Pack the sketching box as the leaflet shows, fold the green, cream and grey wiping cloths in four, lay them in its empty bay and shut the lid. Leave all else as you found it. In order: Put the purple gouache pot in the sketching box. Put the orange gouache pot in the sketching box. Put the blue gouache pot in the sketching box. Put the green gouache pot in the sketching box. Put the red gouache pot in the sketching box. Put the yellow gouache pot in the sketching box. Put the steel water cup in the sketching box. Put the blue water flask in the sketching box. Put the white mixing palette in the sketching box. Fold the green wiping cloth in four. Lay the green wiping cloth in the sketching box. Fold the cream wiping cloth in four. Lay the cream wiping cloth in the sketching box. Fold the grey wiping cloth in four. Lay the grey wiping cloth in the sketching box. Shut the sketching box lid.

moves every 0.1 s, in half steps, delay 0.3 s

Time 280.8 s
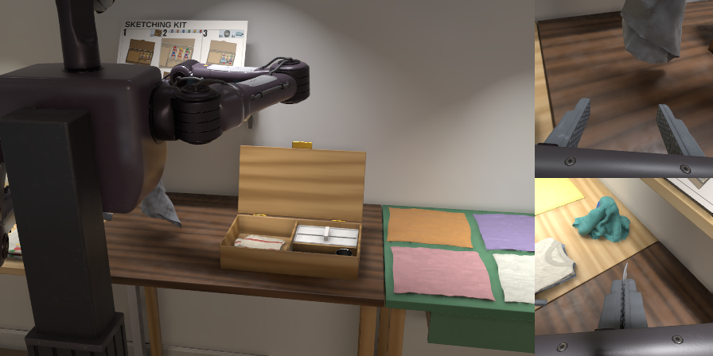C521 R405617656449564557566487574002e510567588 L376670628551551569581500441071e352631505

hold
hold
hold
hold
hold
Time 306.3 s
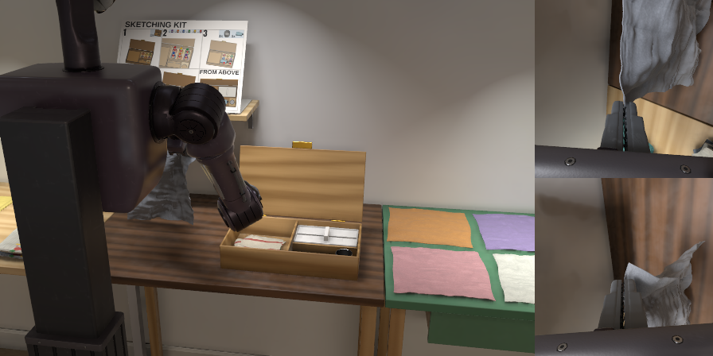C521 R437637660512575565486566426002e480637562 L388636669512575565486566426002e307585611

R493526454496500501500 L493526454496500501500
R493524456494500501500 L493524456496500501500
R495522458494500501500 L493524456496500501500
R495522458494500501500 L493522458496500501500
R493522456496500501500 L495520458494500501500
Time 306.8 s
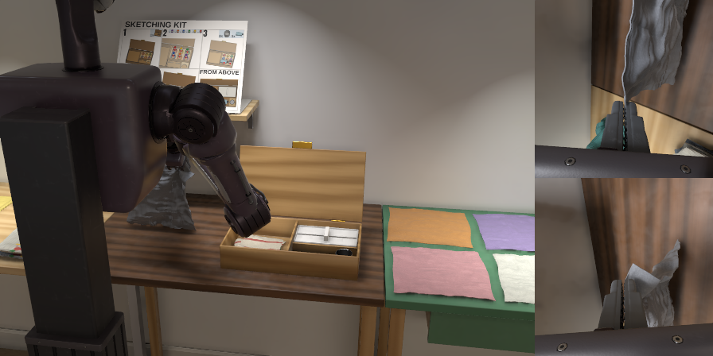C521 R436646652511578562486563424002e484638555 L387645661511578562486563423002e305588609

R493522456496500501500 L495522456493502503500
R493524458494500501500 L493524456493500503500
R495524458493500503500 L493524456494500501500
R493526458493500503500 L495524458494500501500
R492526460494500501500e516496483 L495524458493500503500
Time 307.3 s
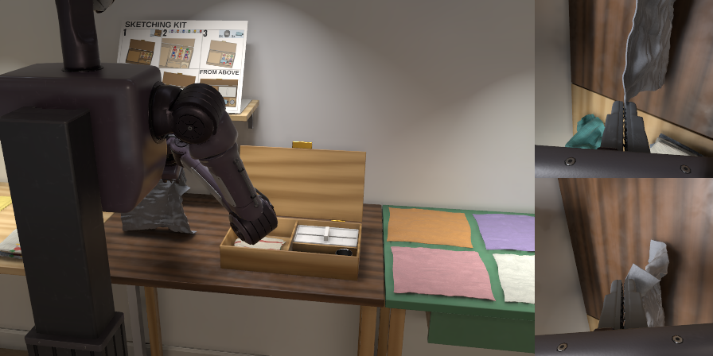C521 R434653640511581558485559421002e488639549 L385652650511581557485558420002e303590606

R494526460492500500500 L494526460493500503500
R494526460493500503500 L494526460494500501500
R493528458494500501500 L493526458494500501500
R493526458494500501500 L493526458e497504493
R494526460e524490495 L495526458496500501500
